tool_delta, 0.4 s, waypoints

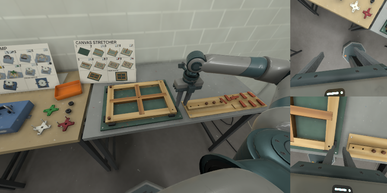R 205 500 427, -1 100 -1, 98 1 17, 33. L -513 262 -3, 1 100 0, 75 -1 66, 128. Base. Head -25 46. Camera 564, 0 72 69, 100 0 0

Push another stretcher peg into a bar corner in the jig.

R503668504500501500500 L500500500 B500500500
